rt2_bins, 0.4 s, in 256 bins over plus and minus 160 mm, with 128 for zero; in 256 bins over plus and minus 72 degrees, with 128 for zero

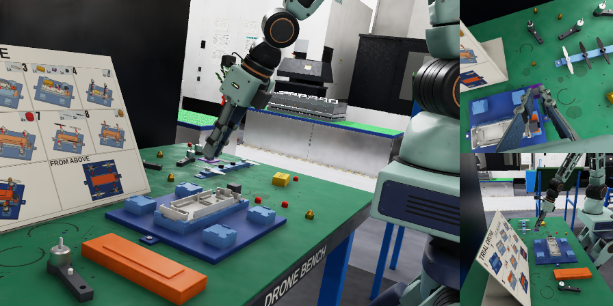R 449 97 106, 40 -1 -92, -2 -100 0, 15. Base. Camera -10 855 287, 47 -86 -21, -85 -50 13

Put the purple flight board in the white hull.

0 80 186 120 128 128 127 240 128 128 128
